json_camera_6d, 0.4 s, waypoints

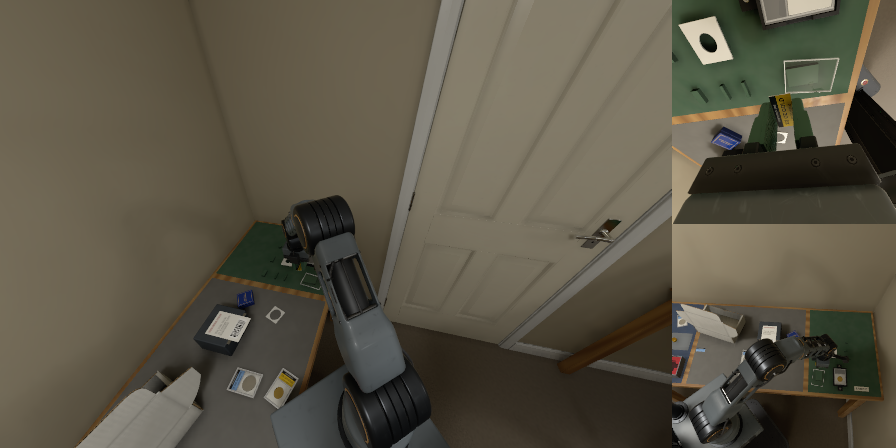R -138 154 864, 0 76 65, 98 13 -16, 22. Base. Camera 1600, 0 -76 -65
{"arm": {"position": [-0.138, 0.154, 0.864], "rotation": [0.206, -0.636, 0.744, 0.979, 0.132, -0.158], "gripper": 0.022}, "base": [0.000, 0.000, 0.000]}

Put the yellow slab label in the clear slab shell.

{"arm": {"position": [-0.115, 0.129, 0.953], "rotation": [0.214, -0.635, 0.742, 0.977, 0.138, -0.164], "gripper": 0.020}, "base": [0.000, 0.000, 0.000]}
